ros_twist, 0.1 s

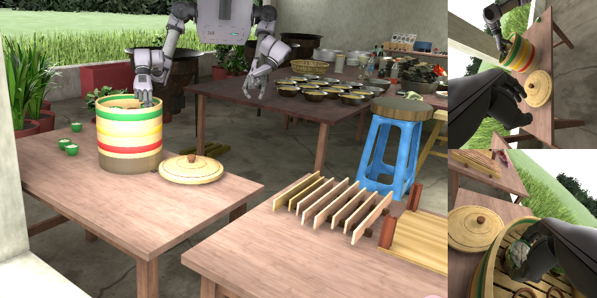R 542 -330 255, 0 1 -100, 98 18 0, 54, tips 15 11 125, 23 80 126, 5 80 126, -12 43 56, -28 40 51. L 535 130 321, 35 0 -94, 0 100 -1, 32, tips 15 -23 124, 23 -70 125, 5 -70 126, -11 -40 66, -27 -37 59. Base. Camera 2255 -88 711, -94 5 -35, 4 100 5

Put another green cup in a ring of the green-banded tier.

right_twist: {linear: {x: 0.000, y: 0.000, z: 0.000}, angular: {x: 0.00, y: 0.00, z: 0.00}}
right_gripper: {position: 0.056}
right_thumb: {thumb_x: 0.000, thumb_y: 0.000, thumb_z: 0.000}
right_index: {index_x: 0.001, index_y: 0.009, index_z: 0.001}
right_middle: {middle_x: 0.000, middle_y: 0.000, middle_z: 0.000}
right_ring: {ring_x: 0.000, ring_y: 0.000, ring_z: 0.000}
right_little: {little_x: 0.000, little_y: 0.000, little_z: 0.000}
left_twist: {linear: {x: 0.000, y: 0.000, z: 0.000}, angular: {x: 0.00, y: 0.00, z: 0.00}}
left_gripper: {position: 0.032}
left_thumb: {thumb_x: 0.000, thumb_y: 0.000, thumb_z: 0.000}
left_index: {index_x: 0.000, index_y: 0.000, index_z: 0.000}
left_middle: {middle_x: 0.000, middle_y: 0.000, middle_z: 0.000}
left_ring: {ring_x: 0.000, ring_y: 0.000, ring_z: 0.000}
left_little: {little_x: 0.000, little_y: 0.000, little_z: 0.000}
cmd_vel: {linear: {x: 0.000, y: 0.000}, angular: {z: 0.00}}
